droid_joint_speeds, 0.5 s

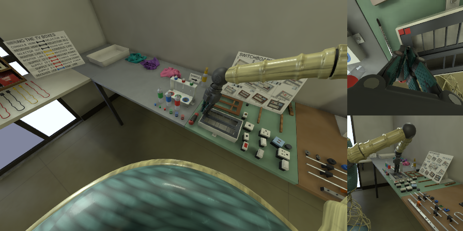R joints 117 28 55 111 -66 -59 -65, 650 -15 58, -9 10 -99, -73 -69 0, 8. Torso joints 578. Base. Camera 122 23 602, 60 20 -77, 31 -95 0

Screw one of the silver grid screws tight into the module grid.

[0.23, -0.15, -0.30, 0.05, -0.01, 0.41, 1.90, 1.00, 0.003, 0.000, 0.000, 0.000]
